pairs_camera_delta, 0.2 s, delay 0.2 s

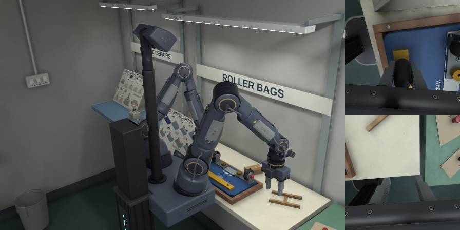R 429 314 1393, 6 92 38, 57 29 -77, 50. L 171 280 1799, 5 92 38, 92 -19 34, 28. Base. Camera 1030, -6 -92 -38

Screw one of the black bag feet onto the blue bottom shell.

R: position x=+0 y=+0 z=+0 | L: position x=+0 y=+4 z=+1 grip=-10 | base forward=+0 left=+0 turn_left=+0.0
